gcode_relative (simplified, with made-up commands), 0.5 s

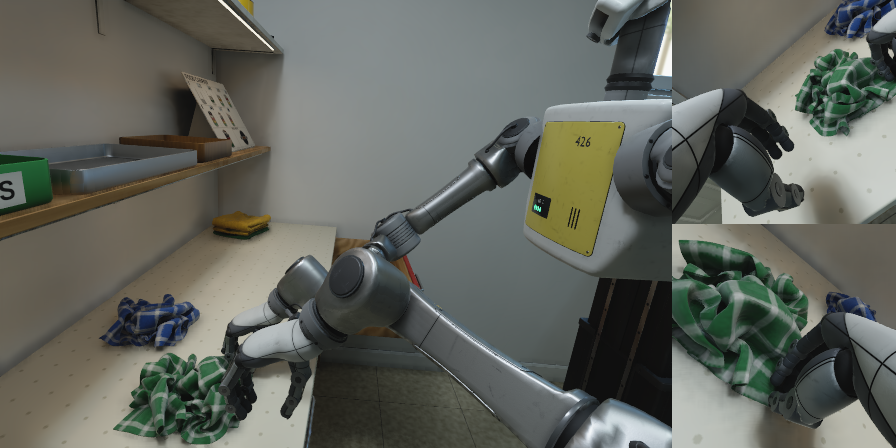R 704 11 816, 4 0 -100, 100 -6 4, 6, tips 17 41 133, 25 63 135, 7 64 135, -11 62 132. L 621 241 934, 6 -1 -100, -99 15 -6, 38, tips 14 -24 135, 25 -77 136, 6 -78 136, -11 -78 131. Base. Camera 556 676 1313, -3 -96 -26, -100 1 7

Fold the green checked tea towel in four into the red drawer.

T1 G91 G1 X-11.1 Y-32.5 Z-2.4 A0.0 B0.0 C0.0 S0.0
T1 M100 (thumb) 0.8 2.4 -1.1
T1 M100 (index) -1.0 -2.0 -1.0
T1 M100 (middle) 0.0 -2.0 -1.0
T2 G91 G1 X0.0 Y0.0 Z0.0 A0.0 B0.0 C0.0 S38.0
